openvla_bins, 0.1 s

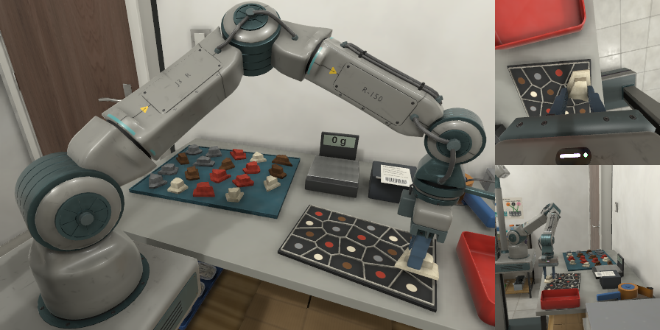R 302 158 525, 0 90 44, -49 38 -79, 37. Base. Camera 455, -1 -90 -43

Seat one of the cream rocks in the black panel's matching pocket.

129 128 128 128 128 128 62 128 128 128
